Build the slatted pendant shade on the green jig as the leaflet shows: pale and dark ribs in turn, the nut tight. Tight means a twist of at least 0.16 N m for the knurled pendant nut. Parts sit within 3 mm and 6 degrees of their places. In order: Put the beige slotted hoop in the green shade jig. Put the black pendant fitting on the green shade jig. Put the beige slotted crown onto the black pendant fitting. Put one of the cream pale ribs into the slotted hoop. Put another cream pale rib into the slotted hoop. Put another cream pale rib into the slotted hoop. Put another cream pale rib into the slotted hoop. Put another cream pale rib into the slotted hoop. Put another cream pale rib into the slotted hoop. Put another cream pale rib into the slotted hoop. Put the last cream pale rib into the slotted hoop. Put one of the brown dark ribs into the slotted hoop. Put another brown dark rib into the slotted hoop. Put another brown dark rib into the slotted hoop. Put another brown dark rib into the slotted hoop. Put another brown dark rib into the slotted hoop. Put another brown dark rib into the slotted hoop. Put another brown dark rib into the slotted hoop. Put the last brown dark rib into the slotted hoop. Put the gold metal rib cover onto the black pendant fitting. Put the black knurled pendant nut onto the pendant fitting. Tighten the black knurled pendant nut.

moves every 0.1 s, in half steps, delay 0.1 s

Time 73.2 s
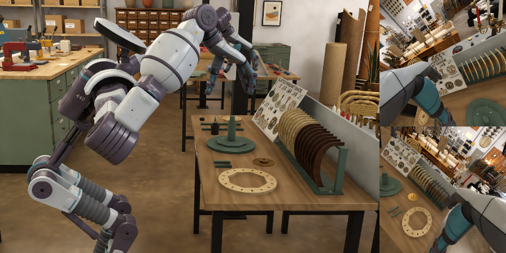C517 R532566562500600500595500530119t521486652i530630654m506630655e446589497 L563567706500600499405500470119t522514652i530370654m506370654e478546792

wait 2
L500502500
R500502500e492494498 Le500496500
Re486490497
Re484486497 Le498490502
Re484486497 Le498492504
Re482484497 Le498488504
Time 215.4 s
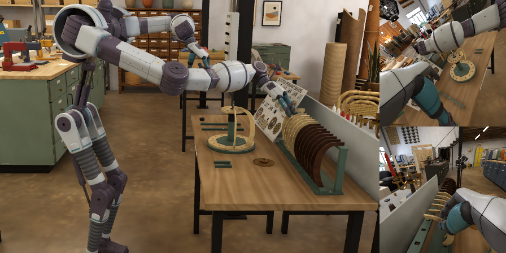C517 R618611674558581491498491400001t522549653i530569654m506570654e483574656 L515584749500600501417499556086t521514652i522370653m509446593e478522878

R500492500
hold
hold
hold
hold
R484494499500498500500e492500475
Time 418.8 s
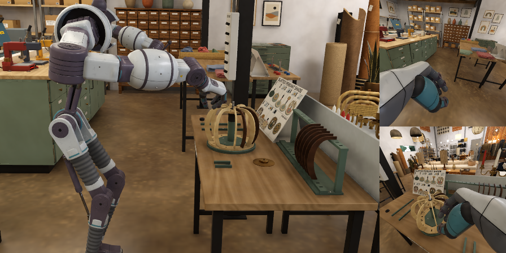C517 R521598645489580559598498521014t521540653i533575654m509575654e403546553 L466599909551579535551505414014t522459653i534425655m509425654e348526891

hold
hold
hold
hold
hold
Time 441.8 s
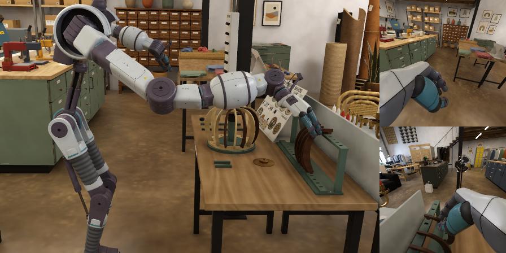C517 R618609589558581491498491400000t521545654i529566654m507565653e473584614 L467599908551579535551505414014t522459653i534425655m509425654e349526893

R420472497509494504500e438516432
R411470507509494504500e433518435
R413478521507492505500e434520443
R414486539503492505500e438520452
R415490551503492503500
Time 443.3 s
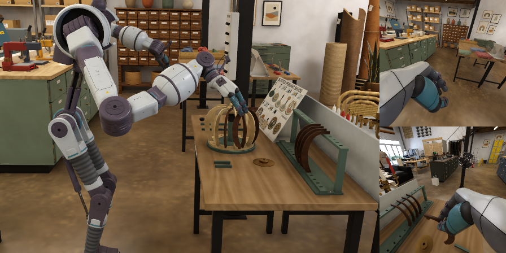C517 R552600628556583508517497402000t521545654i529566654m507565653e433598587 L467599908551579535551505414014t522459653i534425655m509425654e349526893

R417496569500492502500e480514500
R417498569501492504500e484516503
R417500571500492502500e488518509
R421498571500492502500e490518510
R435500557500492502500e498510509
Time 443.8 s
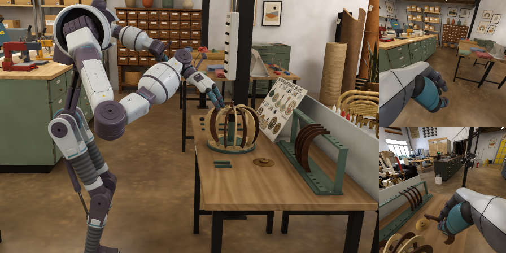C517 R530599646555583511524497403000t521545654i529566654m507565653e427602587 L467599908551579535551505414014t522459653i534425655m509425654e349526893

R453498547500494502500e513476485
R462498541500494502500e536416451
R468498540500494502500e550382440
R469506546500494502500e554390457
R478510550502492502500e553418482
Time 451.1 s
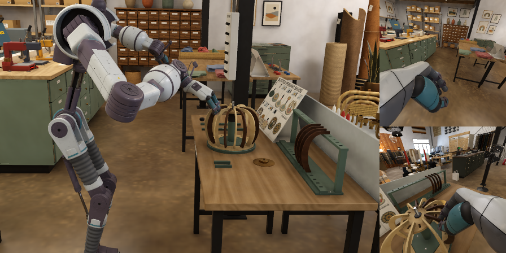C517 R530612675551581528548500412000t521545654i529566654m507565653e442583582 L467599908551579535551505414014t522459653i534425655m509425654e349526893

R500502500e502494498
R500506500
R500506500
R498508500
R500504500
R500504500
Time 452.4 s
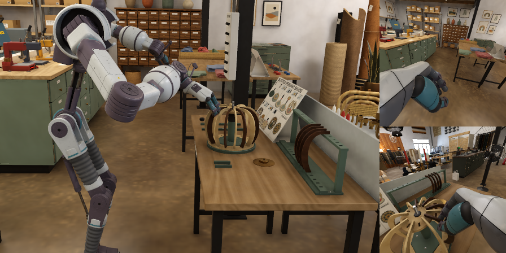C517 R530614676551581528548500412002t521544655i529567654m506566653e442583581 L467599908551579535551505414014t522459653i534425655m509425654e349526893

R500500502t500499500i500501500m500501500
Ri500501500m500502500
Rt500495499i499506500m500505500
Rt500496499i501508500m501506501
Rt500498499i503506500m502506501
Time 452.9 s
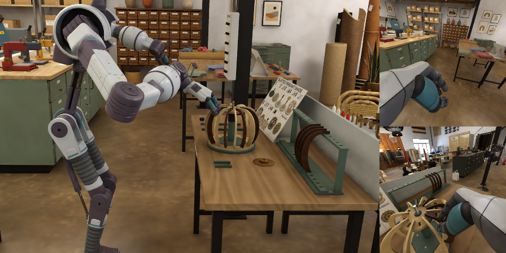C517 R530614676551581528548500412010t521541654i529571654m506570653e442583582 L467599908551579535551505414014t522459653i534425655m509425654e349526893

R498496498i503502501
R491486496t500501500i503500501
R486474491
R481454490
R484442491e503472485
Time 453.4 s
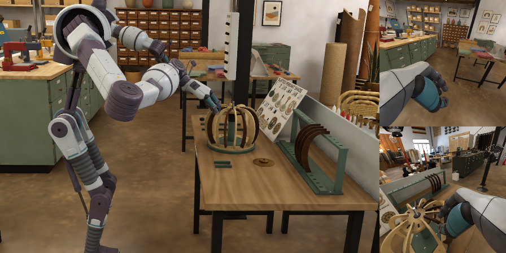C517 R528610675551581528548500412015t521540654i533575655m508574654e441582581 L467599908551579535551505414014t522459653i534425655m509425654e349526893

R490444494e510472490
R498458498
R500480502m501501501
R502490502
hold
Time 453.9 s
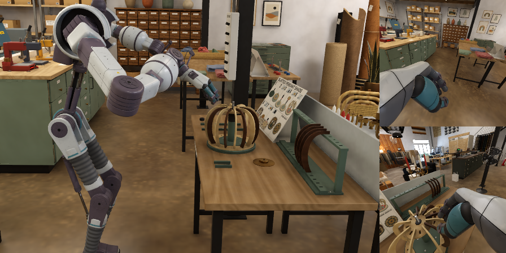C517 R526599674551581528548500412015t521540654i533575655m509575655e443577579 L467599908551579535551505414014t522459653i534425655m509425654e349526893

hold
B500499499
B500497495
B501493487
B501488478
B501483470
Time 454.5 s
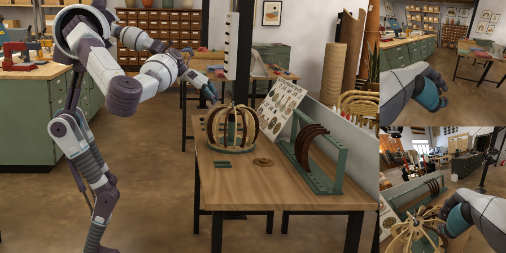C517 R525599671552581527546500411015t521540654i533575655m509575655e441577577 L470599906551579534549505413014t522459653i534425655m509425654e352526892

R500502494 B501478462
B501474455
B501471449
B501469444
B501466439
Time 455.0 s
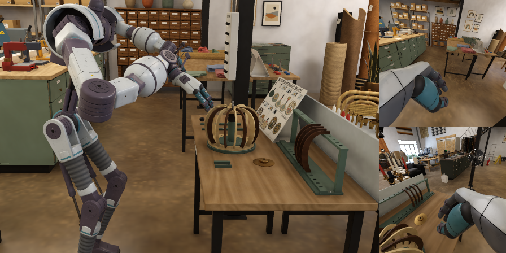C517 R517599637555581519533500406015t521540654i533575655m509575655e420577556 L496599878556579526536505407014t522459653i534425655m509425654e377526881

B501464436
B501462433
B500461432
B500461431
B501462432
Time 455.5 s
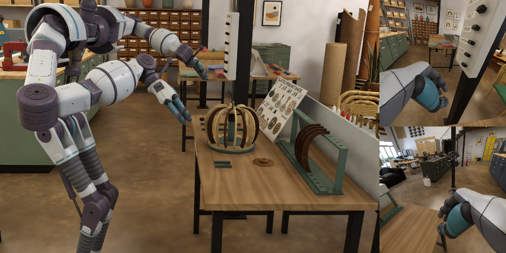C517 R492599586558581506510500400015t521540654i533575655m509575655e379577531 L529599825560579512513505401014t522459653i534425655m509425654e415526857

B501464434
B501465438
B501467441
B501469446
B501473452
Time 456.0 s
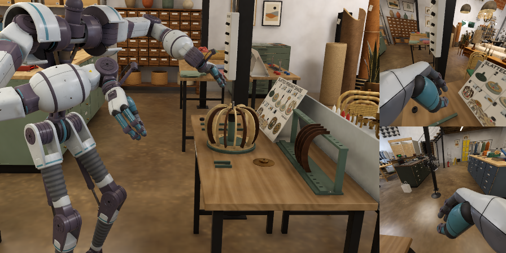C517 R453599539558581491484500401015t521540654i533575655m509575655e325577514 L550599761561579497488506401014t522459653i534425655m509425654e449526818

B501477459
B501481465
B501485473
B501490481
B500494490
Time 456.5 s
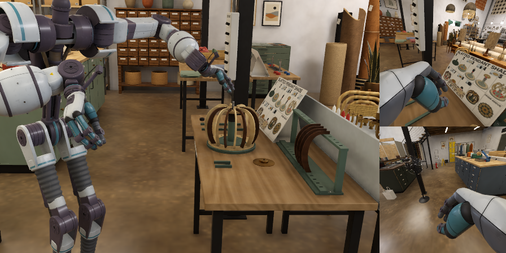C517 R428599519556581483471500404015t521540654i533575655m509575655e301577512 L553599726561579489475506403014t522459653i534425655m509425654e460526799

hold
hold
hold
hold
hold
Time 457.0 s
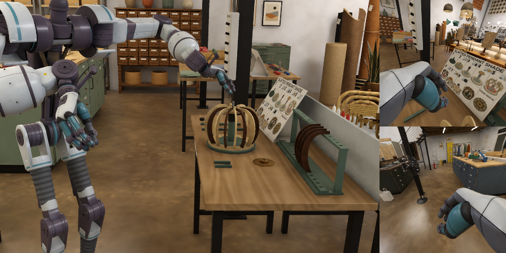C517 R426599519556581483470500405015t521540654i533575655m509575655e300577512 L553599724560579488474505404014t522459653i534425655m509425654e460526798

hold
hold
hold
hold
L500464500
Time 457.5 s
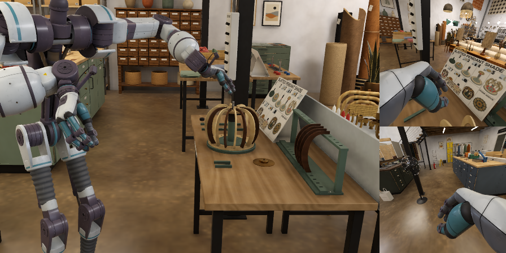C517 R426599518556581483470500405015t521540654i533575655m509575655e300577512 L553599724561579488474505404014t522459653i534425655m509425654e460526798

L500426500
L498414499
L498428499
L502448501
L503468502
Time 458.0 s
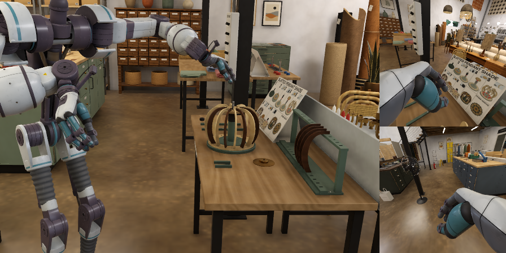C517 R426599518556581483470500405015t521540654i533575655m509575655e300577512 L553582724560579488474505404014t522459653i534425655m509425654e456525800

L503486499
hold
hold
hold
hold
L503500499
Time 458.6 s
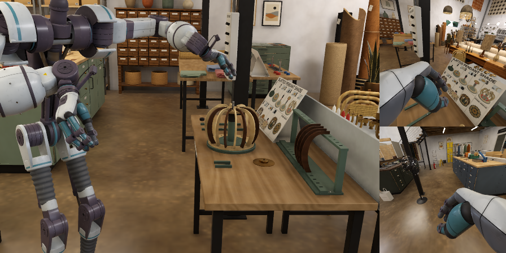C517 R426599518556581483470500405015t521540654i533575655m509575655e300577512 L553579724560579488474505404014t522459653i534425655m509425654e456525800

L508500498
L515502495
L523502493500498500500
L530502490
L536500484501498498500
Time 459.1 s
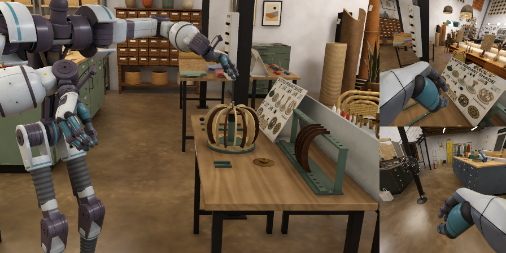C517 R426599518556581483470500405015t521540654i533575655m509575655e300577512 L558579722560579488474505403014t522459653i534425655m509425654e460525798

L541500483503496499500
L545502481503496499500
L550502477501496498500
L555502473501496498500
L557502469501494498500
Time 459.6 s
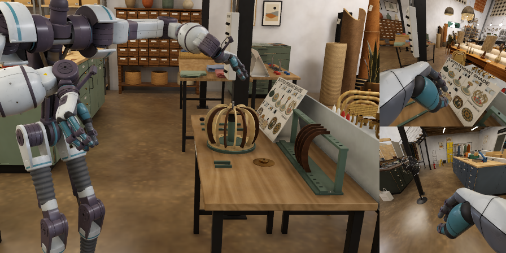C517 R426599518556581482470500405015t521540654i533575655m509575655e300577512 L570580717561579491478507403014t522459653i534425655m509425654e472527790

L560502464501494498500
L563502459501494498500
L563502455501494498500
L564502450501494498500
L563502447501494498500
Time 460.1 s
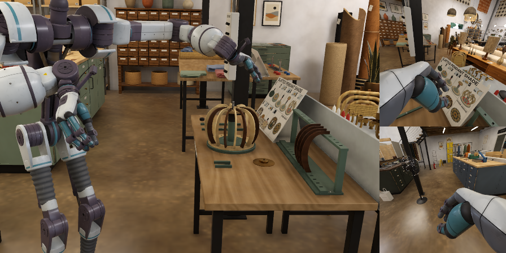C517 R426599518556581482470500405015t521540654i533575655m509575655e300577512 L585580707562578495483507402014t522459653i534425655m509425654e484529779

L562502442501494498500
L559504438501494498500e557510423
L558504432501494498500e555508419
L555502430501492498500e553506415
L550506427500492500500
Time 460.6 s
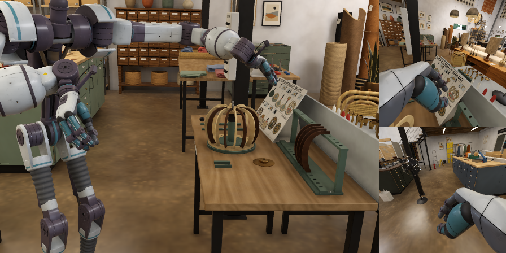C517 R426599518556581482470500405015t521540654i533575655m509575655e300577512 L601581691562578499489508401014t522459653i534425655m509425654e499532760

L546502422500494500500
L542504420500494500500
L537508422500492500500
L531506420500492500500
L526506420501494498500e529506407
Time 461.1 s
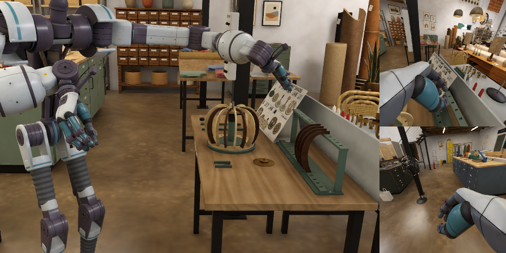C517 R426599518556581482470500405015t521540654i533575655m509575655e300577512 L612583671561579503496508400014t522459653i534425655m509425654e511536735

L522506419500494500500
L518506422500494500500
L512504423500494500500
L507508427502494501500
L504508429501494503500
